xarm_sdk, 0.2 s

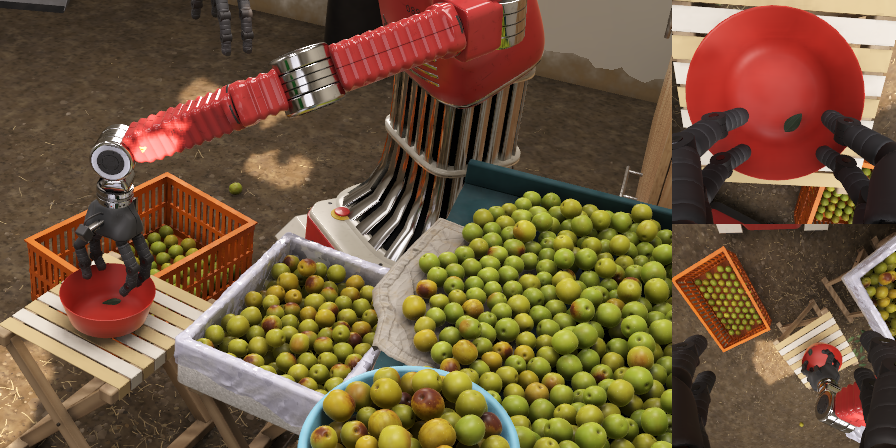R 543 40 751, 0 0 -100, 0 100 0, 126, tips 18 -74 147, 18 74 147, -18 74 147, -18 -74 147. L 770 163 374, 5 4 -100, 58 -82 0, 62, tips 18 39 147, 18 -38 147, -18 -38 147, -18 38 147. Camera 1169 1619 1502, -41 -73 -55, -90 43 10
right.set_servo_cartesian([542.5, 40.3, 751.4, 180.0, -0.1, 180.0])
right.set_gripper_position(850)
right.move_thumb(18.4, -73.8, 146.7)
right.move_index(18.4, 73.6, 146.7)
right.move_middle(-18.4, 73.6, 146.7)
right.move_ring(-18.4, -73.6, 146.7)
left.set_servo_cartesian([770.4, 163.3, 374.2, -179.9, -3.9, 35.2])
left.set_gripper_position(415)
left.move_thumb(18.3, 39.4, 146.8)
left.move_index(18.4, -38.2, 146.7)
left.move_middle(-18.4, -38.3, 146.6)
left.move_ring(-18.4, 38.4, 146.8)

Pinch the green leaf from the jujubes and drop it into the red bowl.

left.set_servo_cartesian([770.3, 163.1, 374.2, -179.9, -3.9, 35.2])
left.set_gripper_position(531)
left.move_thumb(18.3, 47.9, 146.8)
left.move_index(18.4, -46.7, 146.6)
left.move_middle(-18.4, -46.8, 146.6)
left.move_ring(-18.4, 46.9, 146.8)
